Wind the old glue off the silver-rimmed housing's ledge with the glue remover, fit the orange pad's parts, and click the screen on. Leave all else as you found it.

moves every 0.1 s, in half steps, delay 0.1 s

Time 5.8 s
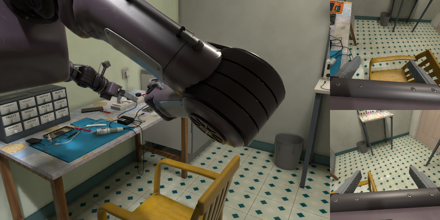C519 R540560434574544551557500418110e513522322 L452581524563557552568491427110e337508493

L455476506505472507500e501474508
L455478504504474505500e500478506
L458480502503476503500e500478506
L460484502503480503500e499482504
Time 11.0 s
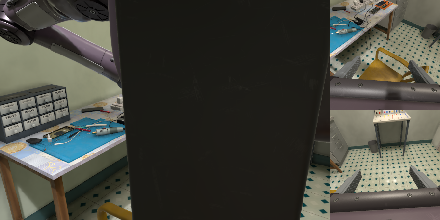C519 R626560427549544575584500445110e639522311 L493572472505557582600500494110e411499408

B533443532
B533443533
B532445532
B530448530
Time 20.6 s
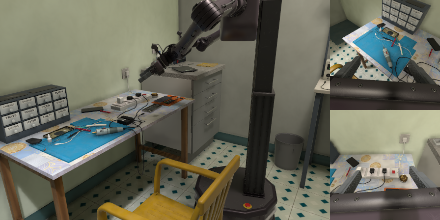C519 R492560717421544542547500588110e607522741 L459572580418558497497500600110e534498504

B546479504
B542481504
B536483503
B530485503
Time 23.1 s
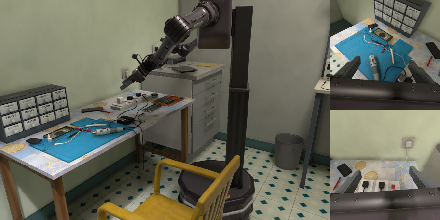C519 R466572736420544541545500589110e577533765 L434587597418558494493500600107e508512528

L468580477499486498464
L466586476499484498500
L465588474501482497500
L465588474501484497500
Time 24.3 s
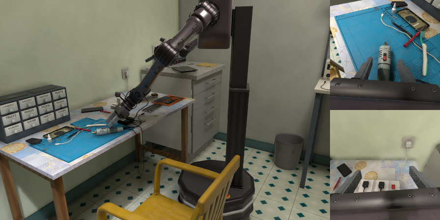C519 R466572736420544541545500589110e577533765 L413636583427562470462500592056e497539552

hold
hold
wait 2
L499498498
hold
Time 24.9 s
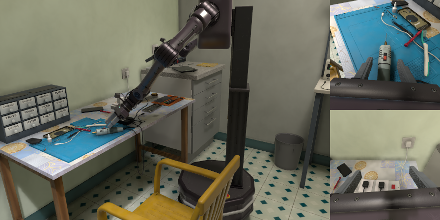C519 R466572736420544541545500589110e578533765 L413637583428562470462500592056e497539553

hold
hold
L495510498
L487524494
L482532492
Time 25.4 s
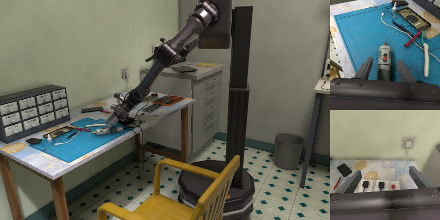C519 R466572736420544541545500589110e577533765 L412638583428562470462500592056e497540554

L483534493
L487530494
L490524495
L494512496
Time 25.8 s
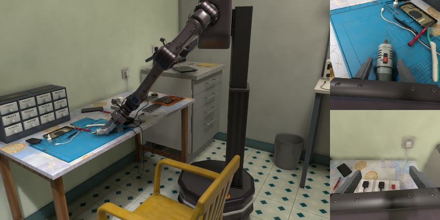C519 R466572736420544541545500589110e577533765 L408646581428562470462500592056e496544561

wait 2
L502498499500500500460
L502498499500500500460
L503498501500500500460
hold
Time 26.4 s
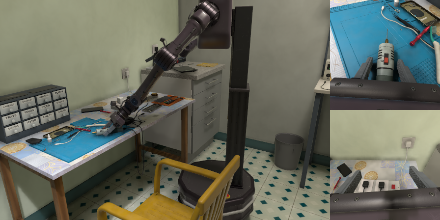C519 R466572736420544541545500589110e578533765 L407647581428562470462500592056e496545563

L502498499500500500460
L502498499500500500462
hold
hold
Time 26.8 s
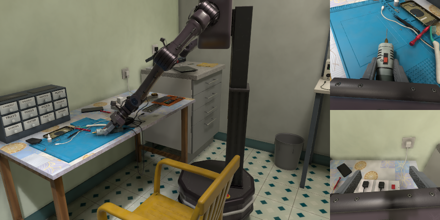C519 R466572736420544541545500589110e578533765 L407647581428562470462501592034e496545563

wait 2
R499502492498498501460 L502484499
R495506485496494499460 L503466501
R489508476496490499460 L502446512496506501500
R487512469494486500460 L506436528489516500500
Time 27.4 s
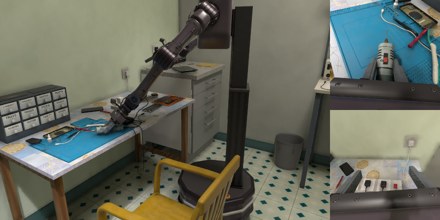C519 R465573734419545537542501591101e578533765 L407643581428562470462501593034e496544560

R481518458489482500469 L513442553477530500500
R477522449487478498500 L517452577466544500500
R473524442486474497500 L521460588463550498500e465468515
R469528437484470497500 L521462588464550500500
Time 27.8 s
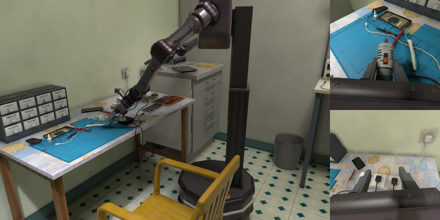C519 R460577724415548522529508595063e578534764 L410631594421558478488520597034e492536555

R467528433484470497500 L521462586464550500500
R469528432484470497500 L523462587463550498500
R469526432482470498500 L523462587461550499500
R471526432482470498500 L525462587461550499500
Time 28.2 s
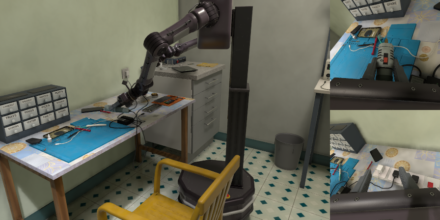C519 R452584710414551496508520598063e574538762 L414623614416554494524546585034e485528559

R471526432484470497500 L524462589463550498500
R472528434484470497500 L526464589463550498500
R470526434482470498500 L526464589464548500500
R470524434482470498500 L525464587464548500500
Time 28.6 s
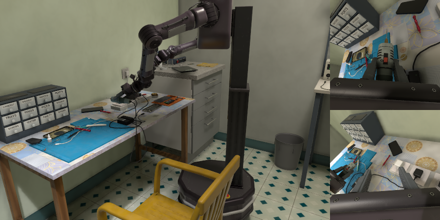C519 R445591695419551471487532594063e567543758 L419616633418556510552567554034e479520566

R472524436484470497500 L527464586463550498500
R475524437484470497500 L528466583463550498500
R476522441487474498500 L526468578466544500500
R479520448489478498500 L522472566470538500500
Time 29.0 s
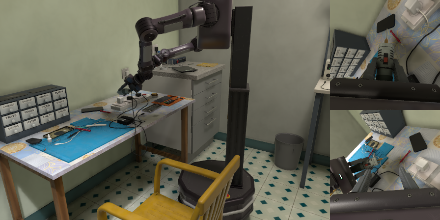C519 R439596681429547448467544584063e556547752 L424609652424561524565576511034e474512574

R484514457489482500500 L518478549478528499500
R488510466491484499500 L513486531487518498500
R494508477496488499500 L507492514493510498500
R495504485497494499500
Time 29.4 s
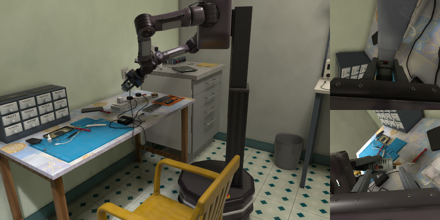C519 R435600673438543435457550575063e547549746 L428605662430565529565575488034e472508580

hold
R501498497
hold
hold
R494506494
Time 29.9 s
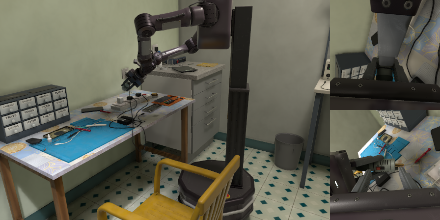C519 R434600671439543434456551574063e545549744 L427605662430566529565575487034e472508580

R484512486500498500500
R483514483
R486512484
R493506492
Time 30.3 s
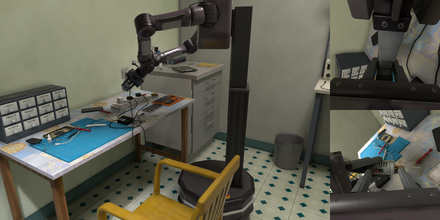C519 R431603669440543433455551573063e542550741 L427605662430566529565575487034e472508580

R499498498
hold
hold
R502500499500500500475
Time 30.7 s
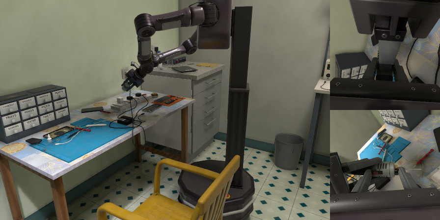C519 R430604668440543433455551574063e540550740 L427605662430566529565575487034e472508580

hold
R502498499
hold
hold
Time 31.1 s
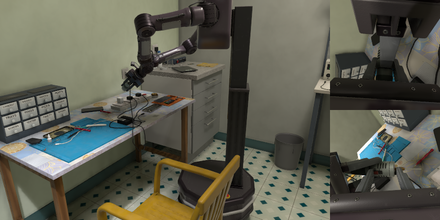C519 R430604668440543433455551573045e540550740 L427605662430566529565575487034e472508580

hold
hold
R502498499499500503496
hold
